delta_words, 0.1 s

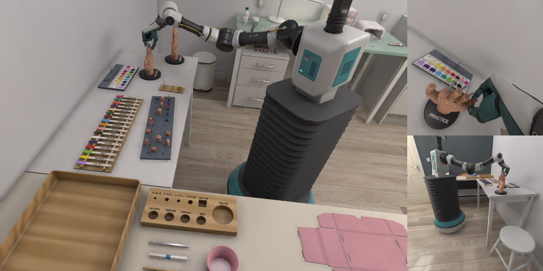R -244 585 1353, -3 100 -1, -99 -3 16, 5, tips 15 32 124, 16 58 125, 7 45 62, -10 43 55, -22 42 51. Base. Camera 1516, 6 66 75, 100 -8 0

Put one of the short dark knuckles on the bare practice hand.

R down 7 away 1 tipaway 0 close 5t500503499i500497499m500499501r499500500l500500500 B500500500
